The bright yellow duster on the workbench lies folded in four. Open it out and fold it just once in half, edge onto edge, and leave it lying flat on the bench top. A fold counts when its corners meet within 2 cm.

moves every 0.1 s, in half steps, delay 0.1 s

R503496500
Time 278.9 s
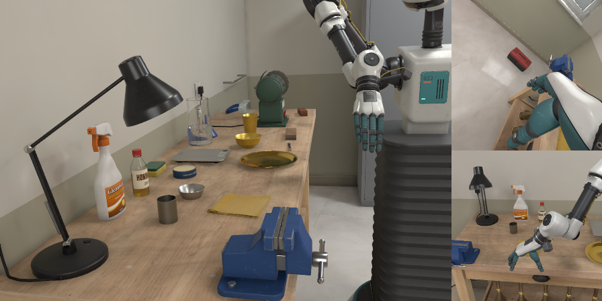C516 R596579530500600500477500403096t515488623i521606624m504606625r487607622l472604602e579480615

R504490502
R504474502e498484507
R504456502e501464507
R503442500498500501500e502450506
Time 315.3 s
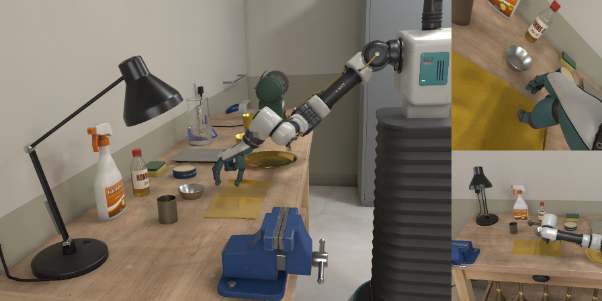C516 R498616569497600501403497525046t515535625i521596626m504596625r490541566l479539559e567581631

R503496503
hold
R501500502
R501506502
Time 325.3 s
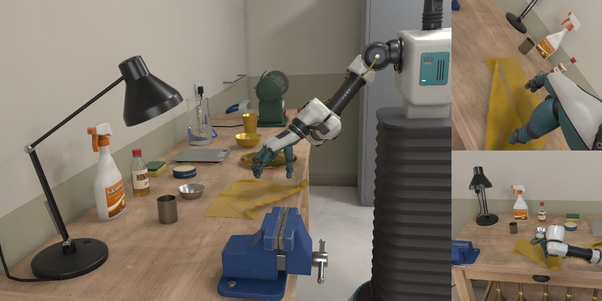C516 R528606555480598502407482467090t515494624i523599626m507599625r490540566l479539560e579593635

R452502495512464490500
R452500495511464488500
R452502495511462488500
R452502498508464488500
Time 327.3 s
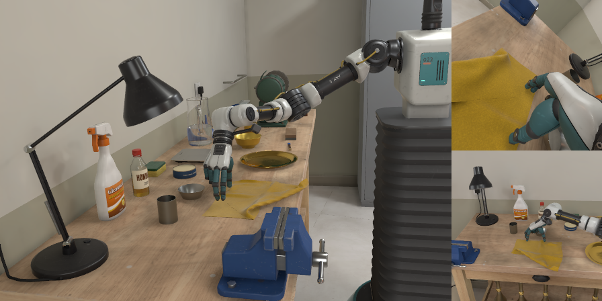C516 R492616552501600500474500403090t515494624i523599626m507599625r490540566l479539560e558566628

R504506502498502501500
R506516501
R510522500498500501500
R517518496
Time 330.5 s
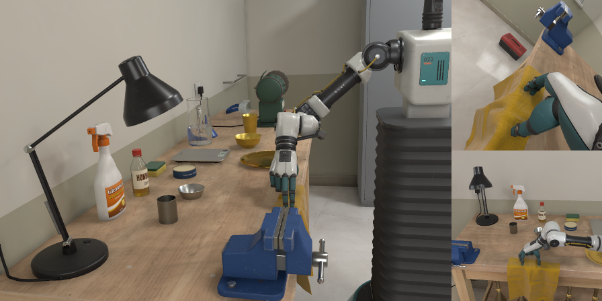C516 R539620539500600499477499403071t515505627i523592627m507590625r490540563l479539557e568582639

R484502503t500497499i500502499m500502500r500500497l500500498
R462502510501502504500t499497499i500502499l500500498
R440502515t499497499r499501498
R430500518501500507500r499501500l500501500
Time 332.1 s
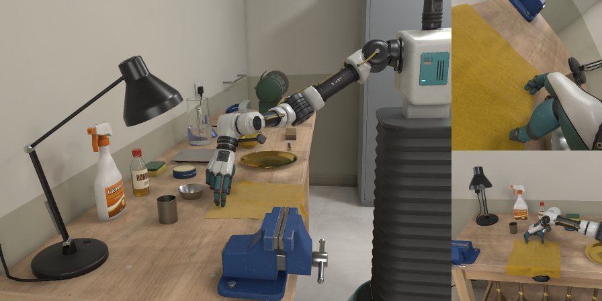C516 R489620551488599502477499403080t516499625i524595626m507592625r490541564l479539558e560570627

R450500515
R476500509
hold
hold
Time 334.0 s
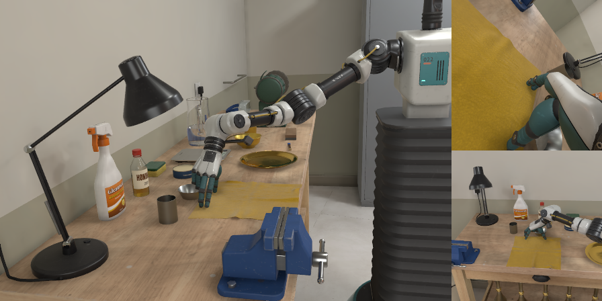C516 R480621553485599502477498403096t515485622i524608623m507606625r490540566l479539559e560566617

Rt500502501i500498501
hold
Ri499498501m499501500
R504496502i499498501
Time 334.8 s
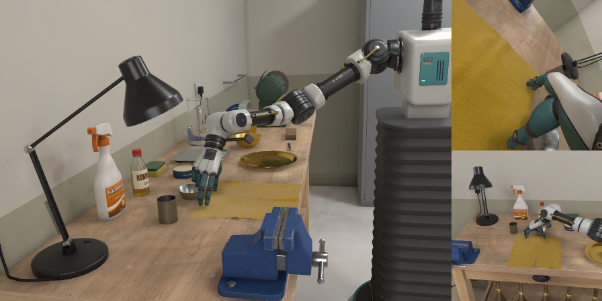C516 R480617553484599503475499403096t516488623i523605624m506607625r490540566l479539559e559567620

R512466518497532497500t500499500
R511482520498534494500t500499500
R509490521498536491500
R508492522499538493500
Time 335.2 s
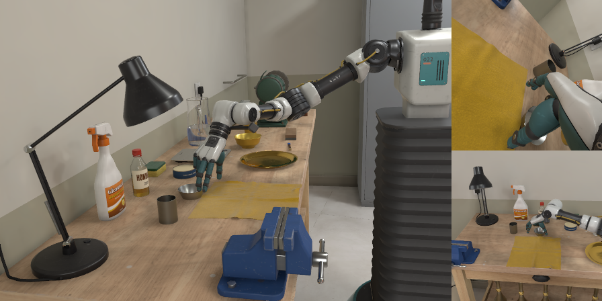C516 R482610556486599505457498410096t515488623i523605624m507607625r490540566l479539559e558566630

R508494522498538494500
R509492524497538497500
R507492525497540497500
R509492524497540497500
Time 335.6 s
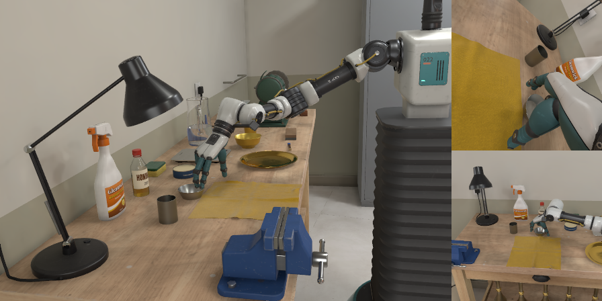C516 R483609560491599506435499424096t515488623i523605624m507607625r490540566l479539559e557565636

R508492522497540497500
R508494522499540498500
R509494524499540498500
R509494524497540497500
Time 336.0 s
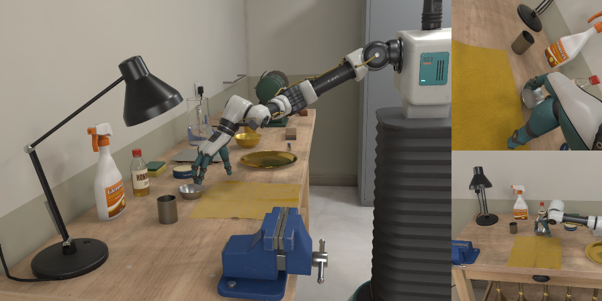C516 R484608565495600507417500445096t515488623i523605624m507607625r490540566l479539559e557565639

R509492524496540498500
R508492522497540500500
R509492524497540500500
R508492522496540498500
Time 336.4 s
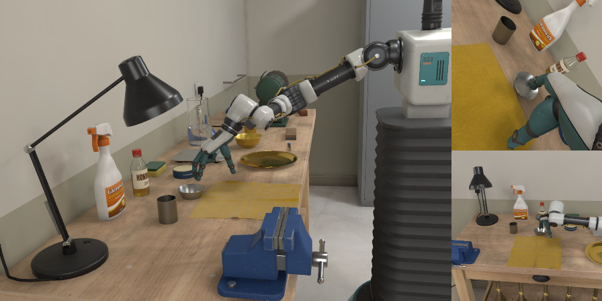C516 R485608569498600506405500469096t515488623i523605624m507607625r490540566l479539559e557565641

R509492524496540498500
R509494524496540498500
R510492525496540498500
R509492527497540497500
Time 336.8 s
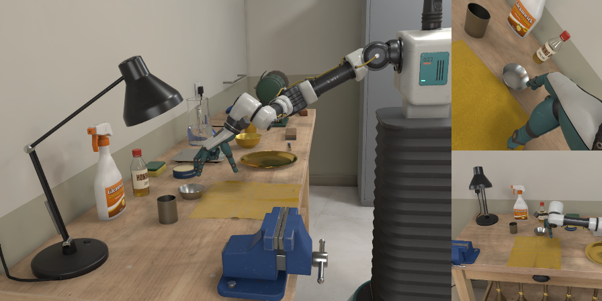C516 R486607573500600503400500496096t515488623i523605624m507607625r490540566l479539559e557565641

R507492525500532497500
R507496515500518497500
hold
hold
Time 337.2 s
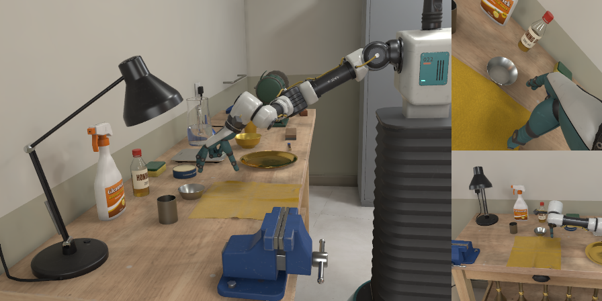C516 R487606578502600502402502518096t515488623i523605624m507607625r490540566l479539559e557566640

hold
R505534509500504503500t500510501i500487501m500489500
R508566517497508505500t500511501i500486501m500488500
R508562517498508504500t500513501i500488500m500488500
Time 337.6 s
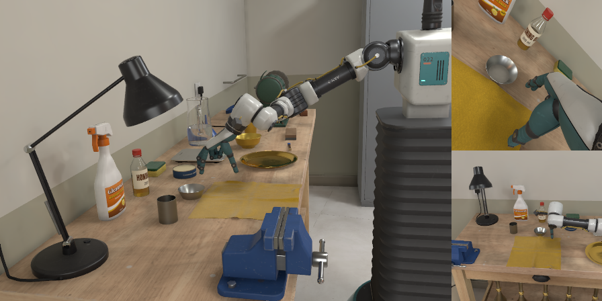C516 R488610578502600501402501520091t515493624i523597626m507601625r490540566l479539559e558566640

R503522507t499512500i500490500m500488500
Rt500513500i500489500m500488500
Rt500512500i500489500m500488500
Rt500512500i500489500m500488500
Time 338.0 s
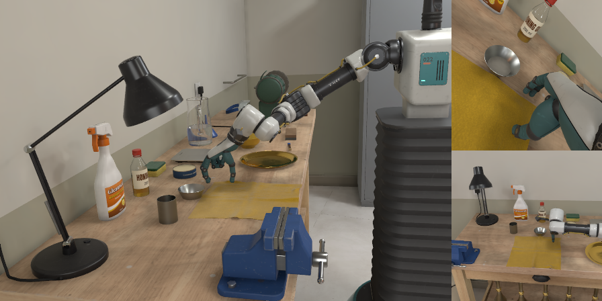C516 R488616580500600500402500522060t515509624i523583626m507585625r490540566l479539559e560570642

Rt500510500i500489500m500488500
Rt500509500i500495500m500495500
Rt500502500i500496500m500495500
Rt500503500m500497500
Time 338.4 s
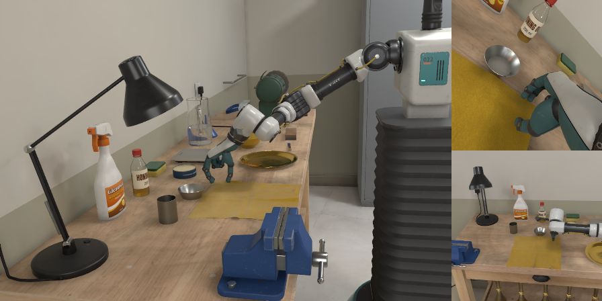C516 R488616580500600501402500522037t515521625i523572626m507574625r490540566l479539559e560570641

Rt500504499i500496499m500497499
Rt500502500i500499500m500498500
Rt500506499i500497499m500497499
Rt500500501i500501500m500500501
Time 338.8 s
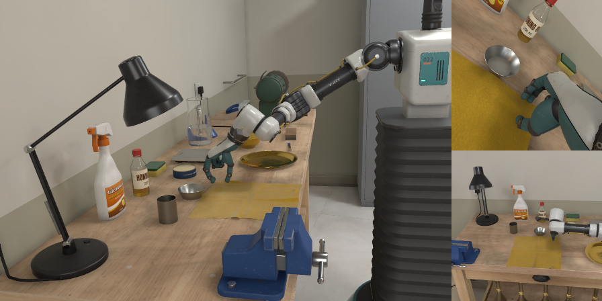C516 R488616580500600500402500522032t515523624i523570625m507570625r490540566l479539559e560570641

Rt500499500
R503500500498500501500
R503508500500500503500
R503516500
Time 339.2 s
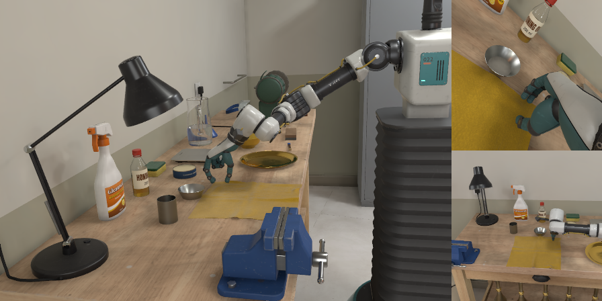C516 R488616580500600500402500522032t515523624i523570625m507570626r490540566l479539559e560570642

R503520500500500503500
R502516499501500504500
hold
hold
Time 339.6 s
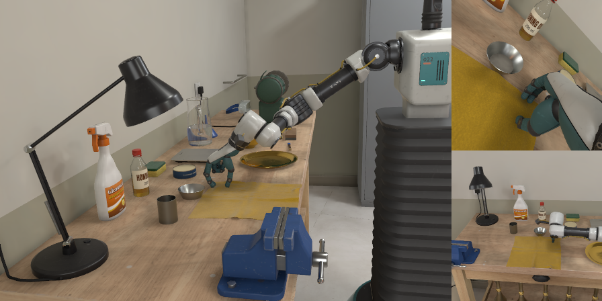C516 R488620580498600501402497522032t514523624i523570625m507570626r490540566l479539559e562573641

Rm500500499
hold
Rt501503500i500498500m500496499
R504500502t501504500i500496500m500496500
R507500499m500496500
R510500500t500504500i500496500m500496500
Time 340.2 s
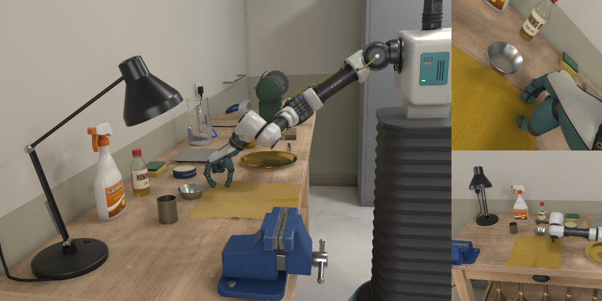C516 R488620580498600501402498522028t515525624i523568625m507568625r490540566l479539559e562574640

R510500500i500496500m500496500
R510500500t500503500i500496500m500496500
R510500500t500502500i500496500m500496500
R512500498t500502500i500496500m500496500
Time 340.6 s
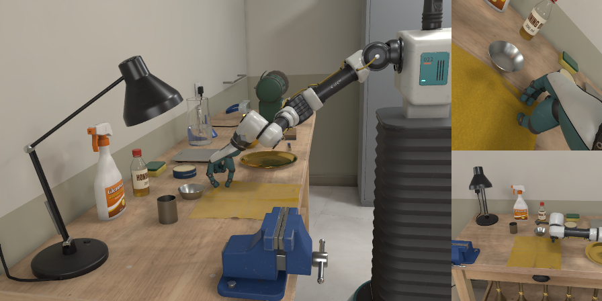C516 R489620579497600501403497522019t515529624i523564625m507563625r490540566l479539559e562574641

R512500498t500502500i500496500m500496500
R512500498t500502501i500495500m500496500
R512500498t500502501i500495500m500496500
R510500500t500503501i500495500m500496501
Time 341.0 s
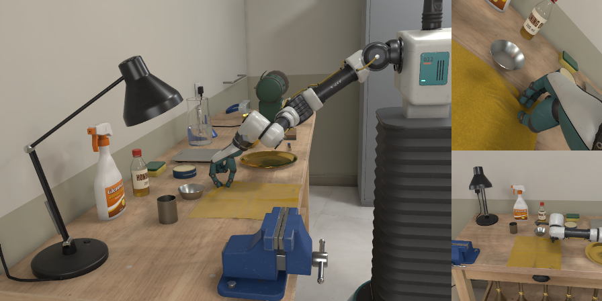C516 R491620579497600501402497522011t515533624i523559625m507558625r490540566l479539559e562574642

Rt500503500i500495500m500496500
Rt500504500i500494500m500495500
Rt500504500i500494500m500494500
Rt500504500i500494499
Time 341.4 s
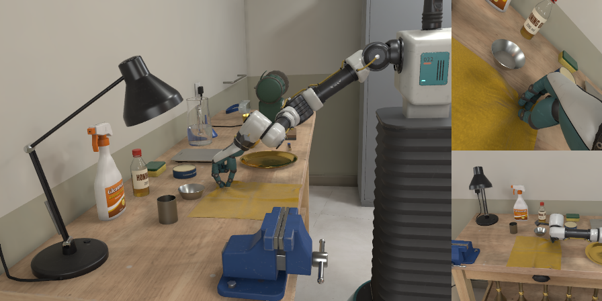C516 R492620579497600501403497522002t515537624i524554626m507553625r490540566l479539559e562574642

Rt500505500i500495499m500495500
Rt500505500
Rt500506500
Rt500507499
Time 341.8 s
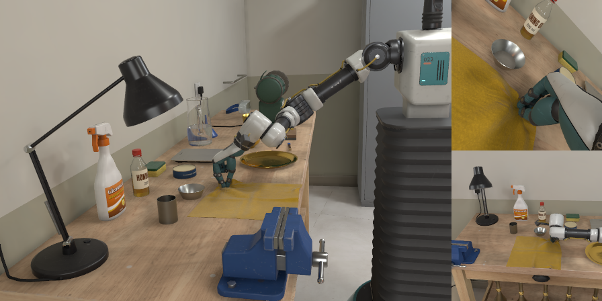C516 R492620579497600501402497522000t515540625i524548625m507548626r490540566l479539559e562574642

Rt500506499i499499500m499498499
Rt501512495i498495498m499494497r500501499l500500499
R506490501t502520491i496491496m498491494r500500497l500500497
R516466497t502524489i496489495m498488493l501500497
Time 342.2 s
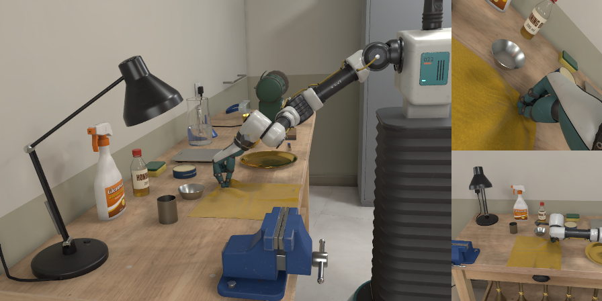C516 R492620579497600501402497522000t515541626i524549625m506548626r490540566l479539559e562574642

R523438494r500500497
R529426495m501491495r500500497l501501498
R525436496r500500497l501501498
R514464499r500500497l500500498
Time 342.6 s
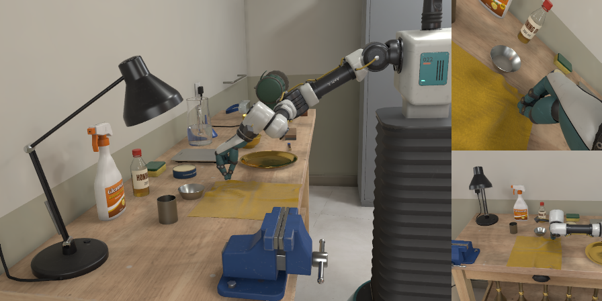C516 R495611578497600501403497522000t516543624i523549625m506545625r490540562l479539556e558567645

Rr500500497l500500498
Rt500501500i500501500m501505500r499502499l500501500
Rr499501502l500500502
R503496500t500504499i500498499m500502500r500500504l500499504
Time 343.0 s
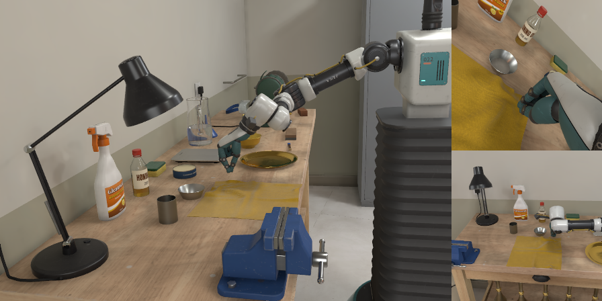C516 R497607578497600501403497522000t516544624i524550626m506546625r490540559l479540553e557562647

Rt500508497i499495498m499498499r500501499l500500499
Rt500502499i499498499m499500500r500501498
Rt500501499i499498499m500501500r500501499l500501499
Rt500501499m500501500r500500502l501500502
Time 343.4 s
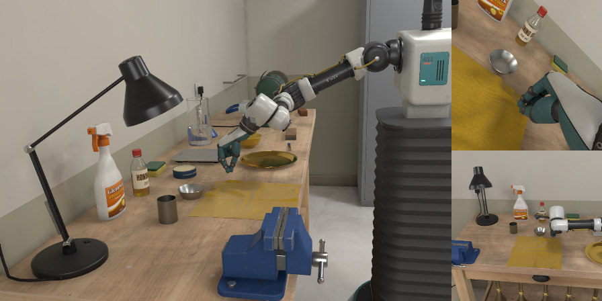C516 R497607578497600501403497522000t516544624i524551626m505549625r490542560l478540554e556562647

Rt500503498
R497500503t500502499
R477508513499502498500t500496500i500504500m500506501r500499501l500499501
R464522519t500486500i502513501m500514501r500500502l500499502
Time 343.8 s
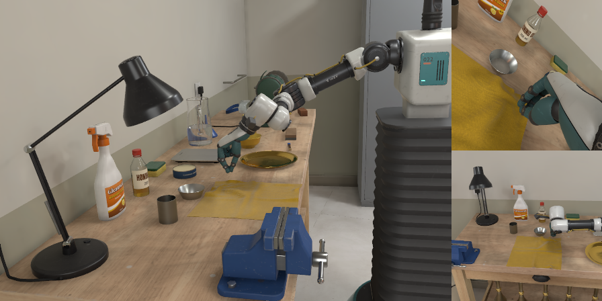C516 R496607578497600501403497522000t516544623i524551626m505549625r490542562l479540556e557562647

R467540519500502497500t500482501i501516501m500517501r500500502l500499503
R483548511499500496500i500513500m500513500r500500502l500500502
R495532504i499506499r500500502l500500502
R501510502
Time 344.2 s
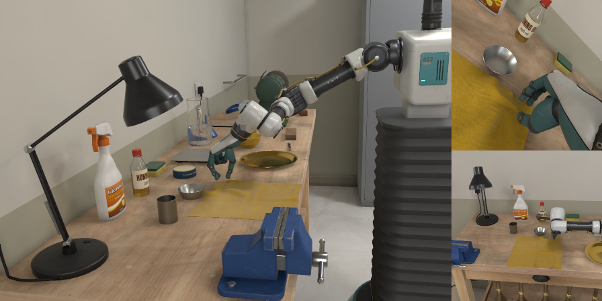C516 R490614581500600500403500523023t516528624i525566626m505566625r490541564l479539559e558567645

Rr500499501
Rt499500500i499499500m501499500r500499501
Rt499501500
R501502502501500502500
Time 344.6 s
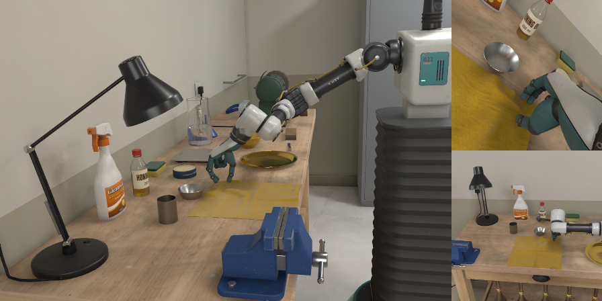C516 R490616581500600500403500523027t515526624i524568625m506568625r490540566l478539560e559568645

R503512500501500504500
R503518500502500506500
R504520499501500507500
R503512500
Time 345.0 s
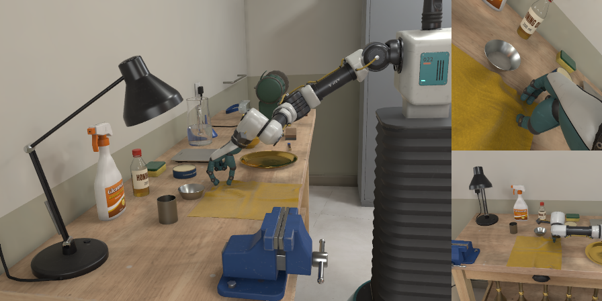C516 R490619581498600501403498523026t515526624i524567625m506567625r490540566l478539560e560571644

R503504500500500503500
hold
hold
R504502499t500504500i500495500m500495500
R507502499
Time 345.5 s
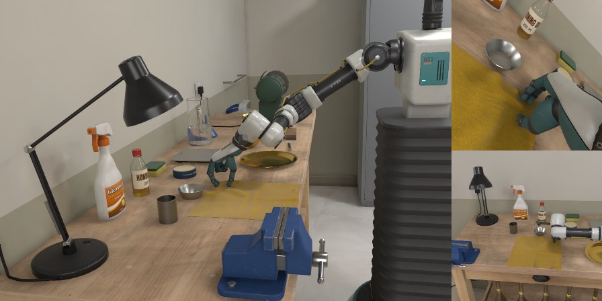C516 R490620581496600501403496523025t515527624i524567625m506567625r490540566l478539560e561572644

R510502500t500505500i500495500m500495500
R510502500t501505500i500495500m500495500
R510502500i500495500m500495500
R512502498t500504500i500495500m500495500
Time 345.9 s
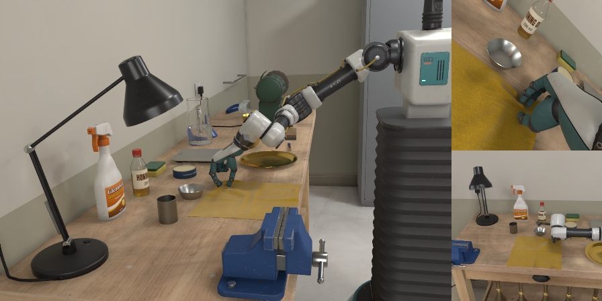C516 R491620581496600500403496523015t515531624i524561625m506561625r490540566l478539560e562572644

R512502498t500504500i500495500m500495500
R512502498t500503500i500494500m500495500
Rt500503501i500494500m500495500
Rt500503501i500494500m500494500
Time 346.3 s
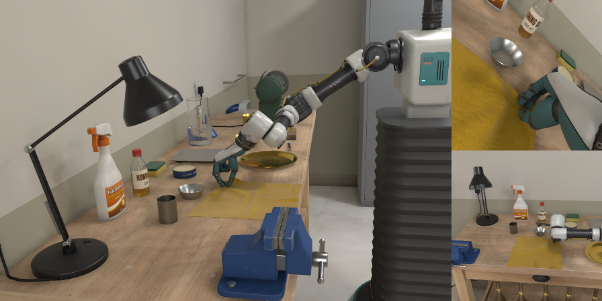C516 R493620580496600501403496523003t515537624i524555626m506555626r490540566l478539560e562573645

Rt500504501i500493499m500494500
Rt500506500m500494499
Rt500508499m500498499
Rt500506498i499500500m499496498
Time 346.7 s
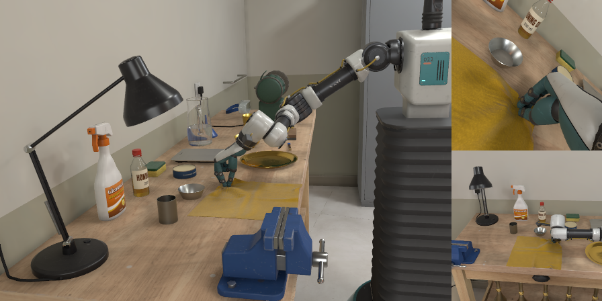C516 R493620580495600501403495523000t515539626i524548625m507551627r490540566l478539560e562573645

Rt501513495i498497499m499492496r500500499l500500499
Rt502521491i497493497m498488494r500500497l501500497
Rt503525489i497490496m498486493
Rr500500497l501501497
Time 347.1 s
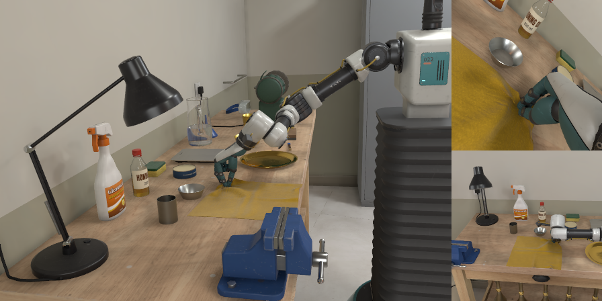C516 R493620580496600501403496523000t515540625i523547625m507551626r490540565l479539559e562573645

Rr500500497l501500497
R510486500
R519460498r500500497l500500498
R523434494r500500497l500500498
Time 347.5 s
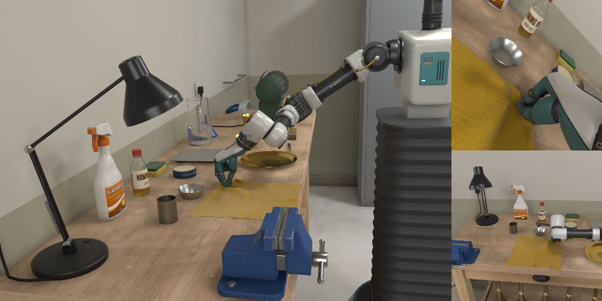C516 R493620580496600501403496523000t516542624i524547625m507549626r490540561l479539555e562572645

R526424494l500500498
R522442495r500501498l500501498
R513468497
Rr499501499
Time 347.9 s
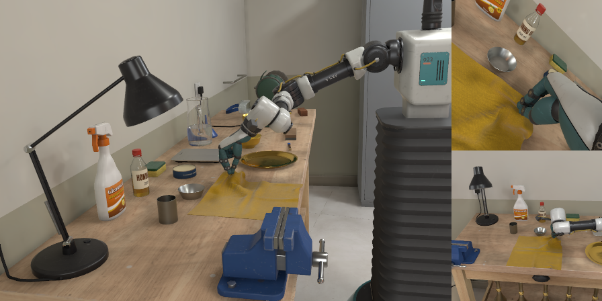C516 R497608579495600501403495523000t516542624i524547625m507549626r491540558l479540553e556559649

Rr499501499l500501499
hold
Rr500501499l500501499
R504496502r500502499
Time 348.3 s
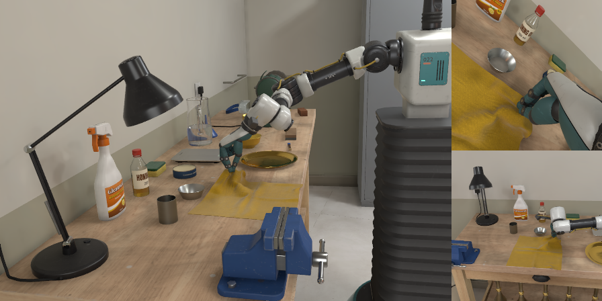C516 R498607579496600501403496523000t516542624i524547625m507549626r490541557l478541551e555558649

R519488498502500506500
R554466487504498517500
R589452480504498525500
R606454476502496524500
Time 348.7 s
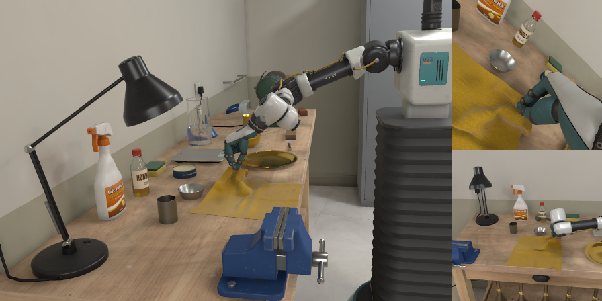C516 R504603578489599502403489522000t516542624i524547625m507549626r490543556l478542551e555558650

R605476477498496520500
R593496479498492517500
R579510480499494514500
R569520483499498511500
